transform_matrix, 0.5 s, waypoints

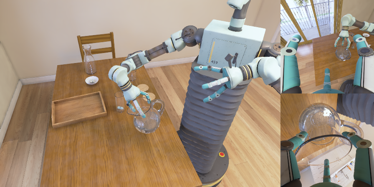R 446 -301 255, -13 53 -84, -11 83 55, 110, tips 0 -66 147, 49 22 147, -61 32 148. L 434 -22 518, 50 -79 -35, -70 -61 39, 142, tips 0 82 147, 71 -41 147, -71 -41 147. Camera 1119 88 1012, -66 -39 -64, -52 86 0
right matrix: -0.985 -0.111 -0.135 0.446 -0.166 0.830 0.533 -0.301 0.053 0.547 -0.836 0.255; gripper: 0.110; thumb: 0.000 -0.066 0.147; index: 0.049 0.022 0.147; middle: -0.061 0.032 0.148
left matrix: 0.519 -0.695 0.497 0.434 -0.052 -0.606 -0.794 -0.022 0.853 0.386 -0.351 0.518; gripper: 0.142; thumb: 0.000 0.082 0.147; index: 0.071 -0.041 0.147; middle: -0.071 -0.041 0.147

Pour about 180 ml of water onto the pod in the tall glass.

right matrix: -0.966 0.255 -0.033 0.406 0.160 0.697 0.699 -0.366 0.201 0.670 -0.715 0.253; gripper: 0.094; thumb: 0.000 -0.040 0.147; index: 0.015 0.009 0.139; middle: -0.028 0.016 0.149
left matrix: 0.518 -0.696 0.498 0.433 -0.051 -0.606 -0.794 -0.022 0.854 0.386 -0.349 0.519
